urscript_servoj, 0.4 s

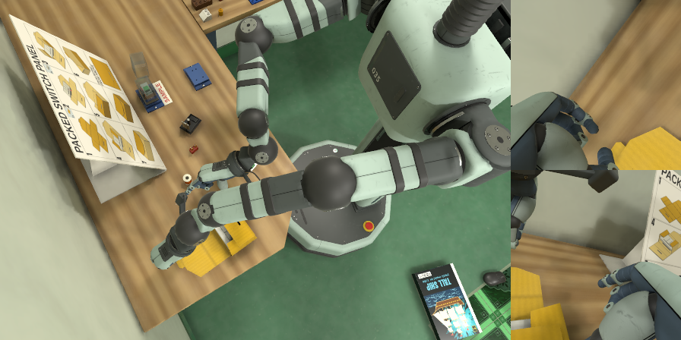R joints 69 10 91 89 51 72 -9, 557 47 60, 36 34 -87, 88 -43 20, 58, tips 16 -8 102, 13 89 104, 5 37 62, -9 34 55. L joints 101 -2 15 52 21 -20 0, 672 159 45, -16 -3 -99, -97 -18 16, 11, tips 14 -22 90, 15 -55 91, 5 -37 62, -9 -34 55. Torso joints 739. Base. Camera 568 332 947, -16 -33 -93, -95 31 5
servoj([1.2032, 0.1818, 1.5881, 1.5542, 0.8848, 1.2533, -0.1488]) # right
rq_move(71) # right
set_thumb([0.016, -0.008, 0.102]) # right
set_index([0.013, 0.089, 0.104]) # right
set_middle([0.005, 0.037, 0.062]) # right
set_ring([-0.009, 0.034, 0.055]) # right
servoj([1.7665, -0.0359, 0.2568, 0.9051, 0.3652, -0.3455, -0.0012]) # left
rq_move(220) # left
set_thumb([0.014, -0.022, 0.090]) # left
set_index([0.015, -0.055, 0.091]) # left
set_middle([0.005, -0.037, 0.062]) # left
set_ring([-0.009, -0.034, 0.055]) # left
set_torso([0.739])
set_base([0.000, 0.000, 0.0000])

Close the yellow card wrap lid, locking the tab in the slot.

servoj([1.2143, 0.1659, 1.5166, 1.5341, 0.8338, 1.2660, -0.1548]) # right
rq_move(81) # right
set_thumb([0.005, -0.005, 0.103]) # right
servoj([1.6640, -0.0952, 0.2524, 0.7869, 0.4509, -0.3656, 0.0926]) # left
rq_move(217) # left
set_thumb([0.014, -0.022, 0.091]) # left
set_index([0.014, -0.057, 0.092]) # left
